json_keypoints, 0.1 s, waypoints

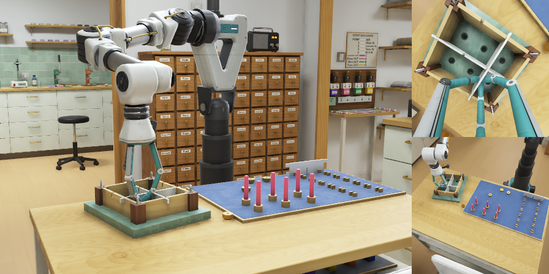R 486 -615 814, -3 3 -100, 100 7 -3, 0, tips 0 -8 199, 4 4 199, -4 4 199. Base. Camera 1464 -1134 1145, -80 58 -16, 59 81 0
{"arm": {"points": [489.6, -618.6, 934.1, 475.6, -615.4, 814.5, 495.7, -613.9, 813.9], "thumb": [0.0, -8.3, 198.8], "index": [4.5, 3.8, 198.7], "middle": [-4.0, 3.6, 198.9]}, "base": [0.0, 0.0, 0.000]}

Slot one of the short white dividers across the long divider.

{"arm": {"points": [489.5, -618.5, 934.1, 475.6, -615.2, 814.5, 495.6, -613.7, 813.9], "thumb": [0.0, -5.8, 197.8], "index": [1.0, 1.3, 197.7], "middle": [-0.5, 1.1, 197.9]}, "base": [0.1, 0.5, 0.000]}
